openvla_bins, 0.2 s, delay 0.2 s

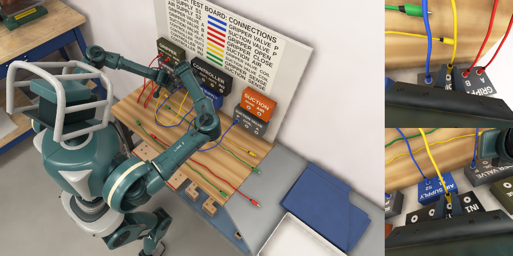R 12 -213 1268, 24 12 96, -74 -63 26, 12. L -121 -233 1449, 13 2 99, -69 -71 10, 13. Base. Camera 1105, -1 -59 -81

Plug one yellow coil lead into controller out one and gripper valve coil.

134 126 130 127 127 128 0 130 124 131 128 128 128 0 128 128 128
